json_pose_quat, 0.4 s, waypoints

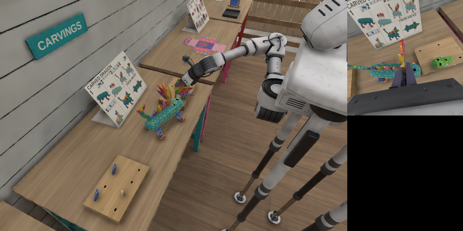R 704 -44 265, 66 2 -75, 3 -100 0, 7. Base. Camera 283 733 933, 34 -60 -72, -86 -51 2
{"arm": {"position": [0.704, -0.044, 0.265], "rotation": [0.005, -0.935, -0.015, -0.356], "gripper": 0.007}, "base": [0.000, 0.000, 0.000]}

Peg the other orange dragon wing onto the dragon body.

{"arm": {"position": [0.699, -0.021, 0.260], "rotation": [-0.034, -0.930, 0.079, -0.357], "gripper": 0.000}}
